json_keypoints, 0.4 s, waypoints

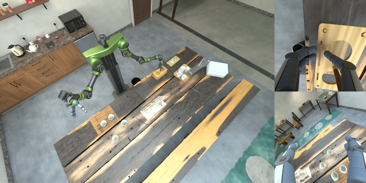R 578 -656 825, 84 -20 -51, -42 -83 -37, 126, tips 0 -75 146, 12 74 147, -12 74 147. L 334 766 120, -6 1 -100, 100 0 -6, 19, tips 0 19 145, 12 -18 146, -12 -18 146. Base. Camera 1205 -378 1850, -39 25 -89, 63 77 -6
{"right": {"points": [478.2, -631.8, 886.6, 609.3, -595.0, 852.2, 547.7, -716.0, 798.2], "thumb": [0.0, -74.9, 145.6], "index": [11.5, 73.7, 146.7], "middle": [-11.5, 73.7, 146.7]}, "left": {"points": [341.1, 765.4, 240.1, 353.1, 766.4, 119.1, 313.9, 766.2, 121.6], "thumb": [0.0, 18.7, 145.3], "index": [11.5, -17.9, 146.3], "middle": [-11.5, -17.6, 146.3]}, "base": [0.0, 0.0, 0.000]}

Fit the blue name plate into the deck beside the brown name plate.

{"right": {"points": [478.2, -631.9, 886.5, 609.3, -595.1, 852.1, 547.7, -716.1, 798.0], "thumb": [0.0, -74.8, 145.6], "index": [11.5, 73.6, 146.8], "middle": [-11.5, 73.6, 146.8]}, "left": {"points": [366.5, 744.0, 350.9, 377.9, 747.0, 229.8, 338.3, 745.0, 232.6], "thumb": [0.0, 18.9, 145.2], "index": [11.5, -18.4, 146.2], "middle": [-11.5, -18.1, 146.2]}}
